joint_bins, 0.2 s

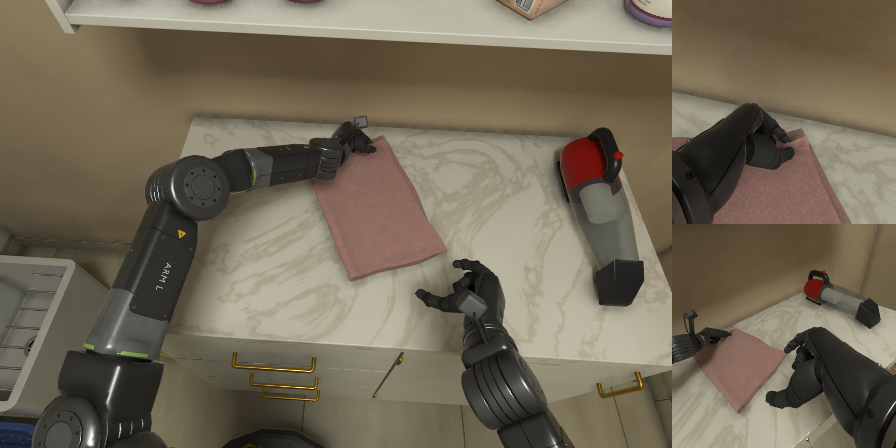R joints 99 27 -80 104 -123 54 -73, 548 82 1028, 4 74 -67, 100 -5 0, 47, tips 15 4 124, 15 89 125, 6 43 74, -10 40 66, -21 39 60. L joints -66 143 31 58 57 -20 150, 762 454 882, 68 -30 -67, -39 -92 2, 0, tips 15 -37 125, 16 -57 126, 6 -43 74, -10 -40 66, -21 -39 60. Torso joints 209. Camera 239 12 1631, 35 37 -86, 75 -66 2

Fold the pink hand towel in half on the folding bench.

128 128 128 128 128 128 128 127 128 128 128 128 128 128 128 128 128 128 128 128 128 128 128 128 128 128 128 128 128 128 0 128 126 128 128 131 128 128 128 128 128 128 128 128 128 128 128
